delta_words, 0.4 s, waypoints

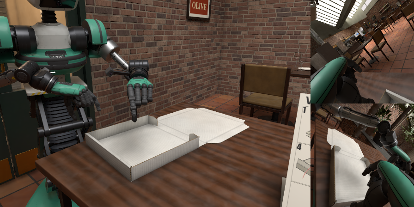R -244 264 735, 31 95 7, 93 -32 18, 49, tips 15 3 124, 15 90 126, 7 44 74, -10 40 65, -22 40 58. L -62 227 607, 3 86 -51, -7 51 85, 49, tips 15 -3 125, 15 -90 125, 6 -43 74, -10 -40 66, -21 -39 60. Base. Camera 1182, 0 30 95, 100 0 0

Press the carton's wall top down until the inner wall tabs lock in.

R left 35 up 30 near 10 tipnear 1 cw 14 tipright 7 close 1t500501500i500500500m500500499r500500500l501499501 L left 1 tipaway 0 open 1t500500500i500500500m499500500r500500500l500500500 B500500500
